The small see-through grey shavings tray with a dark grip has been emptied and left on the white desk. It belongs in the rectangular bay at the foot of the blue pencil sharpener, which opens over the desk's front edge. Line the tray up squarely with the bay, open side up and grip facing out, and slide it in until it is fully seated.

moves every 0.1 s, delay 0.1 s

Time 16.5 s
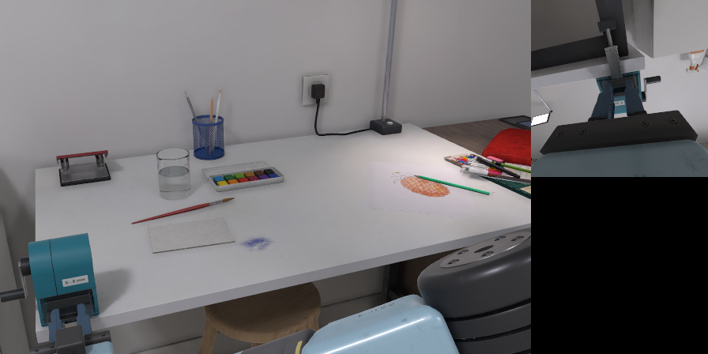C523 R431620407463499593407500463023e547565333

R499499505
R499499504
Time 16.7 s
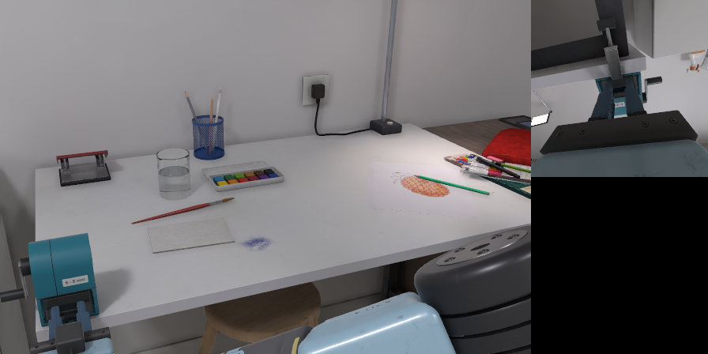C523 R431620408463499593407500463023e546565334

R499499503
R499499503
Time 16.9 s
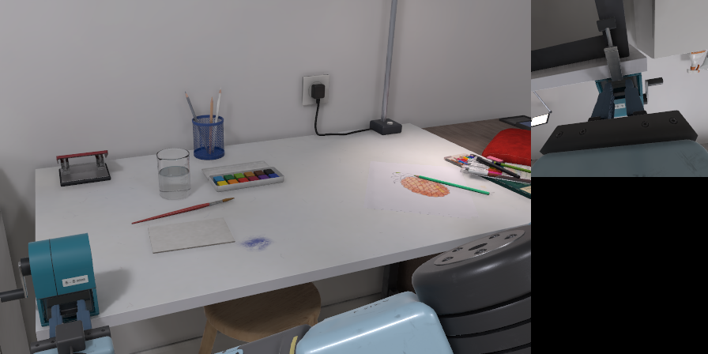C523 R430620409463499593407500463023e546565334

R498499504
R500499500
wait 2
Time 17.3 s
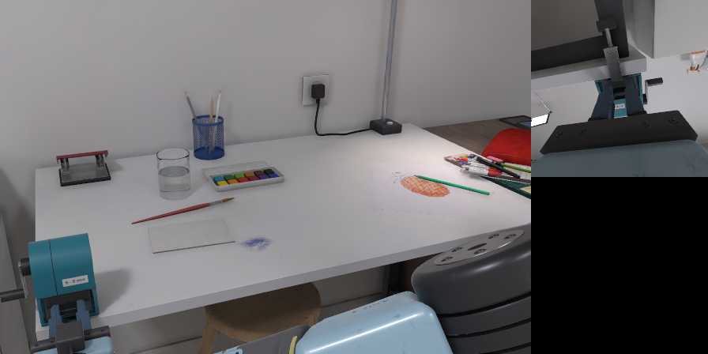C523 R430620409463500593407500463023e546565335

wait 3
R500498500500500500517
hold
hold
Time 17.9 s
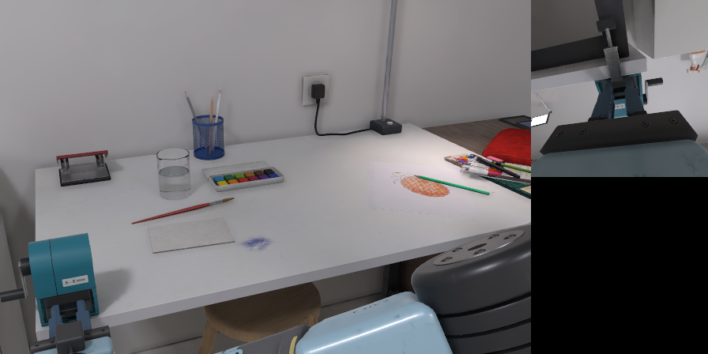C523 R430620409463500593407500463023e546565335

hold
hold
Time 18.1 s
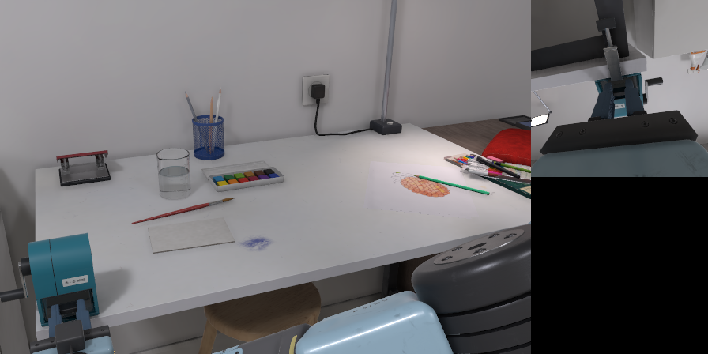C523 R430620409463500593407500463023e546565335

hold
hold
